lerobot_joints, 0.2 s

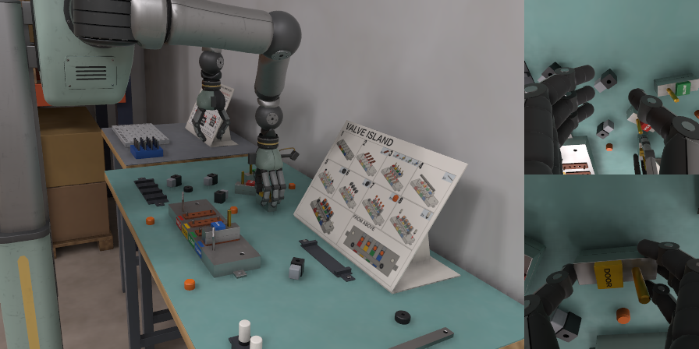R joints 87 1 -122 76 -58 5 -102, 519 12 34, 0 0 -100, 0 -100 0, 78, tips 0 -44 145, 23 34 146, 0 52 147, -23 34 146. L joints 103 55 -119 117 -71 -1 -39, 449 290 153, 0 0 -100, 99 -17 0, 35, tips 0 27 145, 23 -26 147, 0 -25 147, -23 -26 147. Torso joints 870. Base. Camera -54 -1141 534, 41 85 -32, 90 -42 4
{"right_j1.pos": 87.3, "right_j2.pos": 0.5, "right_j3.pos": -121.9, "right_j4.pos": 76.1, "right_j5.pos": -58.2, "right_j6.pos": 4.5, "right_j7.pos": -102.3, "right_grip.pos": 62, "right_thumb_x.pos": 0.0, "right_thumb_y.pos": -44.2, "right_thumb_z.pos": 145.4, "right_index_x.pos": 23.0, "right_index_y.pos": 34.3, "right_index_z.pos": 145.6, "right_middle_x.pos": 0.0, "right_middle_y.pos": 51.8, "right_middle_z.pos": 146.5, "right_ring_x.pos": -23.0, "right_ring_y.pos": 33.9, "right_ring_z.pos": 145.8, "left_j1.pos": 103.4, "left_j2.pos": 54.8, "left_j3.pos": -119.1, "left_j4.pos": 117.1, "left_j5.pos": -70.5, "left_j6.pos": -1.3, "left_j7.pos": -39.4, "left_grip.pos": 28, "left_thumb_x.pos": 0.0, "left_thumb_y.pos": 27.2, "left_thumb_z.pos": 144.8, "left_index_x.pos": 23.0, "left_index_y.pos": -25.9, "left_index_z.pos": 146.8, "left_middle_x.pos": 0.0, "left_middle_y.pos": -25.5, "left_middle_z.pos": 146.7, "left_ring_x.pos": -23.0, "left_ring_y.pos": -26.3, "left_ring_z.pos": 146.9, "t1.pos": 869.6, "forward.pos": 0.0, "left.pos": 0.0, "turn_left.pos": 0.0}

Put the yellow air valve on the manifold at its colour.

{"right_j1.pos": 90.3, "right_j2.pos": 2.6, "right_j3.pos": -121.4, "right_j4.pos": 82.5, "right_j5.pos": -58.8, "right_j6.pos": 4.1, "right_j7.pos": -104.4, "right_grip.pos": 50, "right_thumb_x.pos": 0.0, "right_thumb_y.pos": -33.8, "right_thumb_z.pos": 143.9, "right_index_x.pos": 23.0, "right_index_y.pos": 30.6, "right_index_z.pos": 145.6, "right_middle_x.pos": 0.0, "right_middle_y.pos": 30.6, "right_middle_z.pos": 145.5, "right_ring_x.pos": -23.0, "right_ring_y.pos": 30.3, "right_ring_z.pos": 145.9, "left_j1.pos": 103.4, "left_j2.pos": 54.8, "left_j3.pos": -119.1, "left_j4.pos": 117.2, "left_j5.pos": -70.6, "left_j6.pos": -1.3, "left_j7.pos": -39.2, "left_grip.pos": 28, "left_thumb_x.pos": 0.0, "left_thumb_y.pos": 27.1, "left_thumb_z.pos": 144.9, "left_index_x.pos": 23.0, "left_index_y.pos": -26.1, "left_index_z.pos": 146.9, "left_middle_x.pos": 0.0, "left_middle_y.pos": -25.7, "left_middle_z.pos": 146.8, "left_ring_x.pos": -23.0, "left_ring_y.pos": -25.9, "left_ring_z.pos": 146.9, "t1.pos": 869.8, "forward.pos": 0.2, "left.pos": -0.1, "turn_left.pos": 0.0}
